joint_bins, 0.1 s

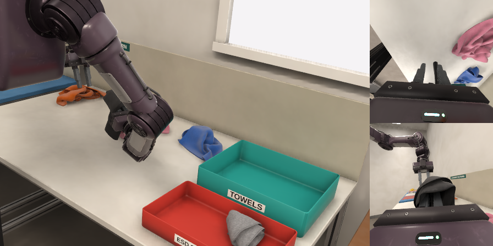R joints 32 22 -86 61 37 55 -120, 478 70 1036, 25 90 35, 96 -27 0, 8. L joints 84 57 -98 91 -69 15 24, 487 249 1058, -6 -34 -94, 99 -17 0, 30. Torso joints 914. Base. Camera -476 -918 1551, 75 53 -39, 60 -79 8

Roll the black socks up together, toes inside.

128 128 128 128 128 128 128 17 128 128 128 128 128 128 128 69 128 128 128 128
